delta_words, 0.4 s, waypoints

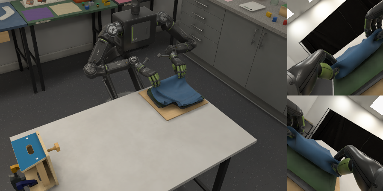R 148 1219 1683, 47 79 -40, 56 -62 -56, 3, tips 17 41 123, 19 60 126, 4 58 126, -13 53 122, -28 54 109. L 303 1222 1789, 20 80 -57, -30 60 74, 2, tips 19 -42 122, 23 -61 126, 3 -58 126, -13 -54 122, -27 -53 109. Base. Camera 1315, 3 62 79, 100 -5 0

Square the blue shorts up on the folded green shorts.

R left 6 down 13 away 9 tipaway 2 tipleft 2 close 3t502525488i501481492m501491496r500498500l500501500 L left 5 down 14 away 9 tipaway 2 tipleft 1 close 2t500475488i497522491m501510495r500503499l500500500 B500500500
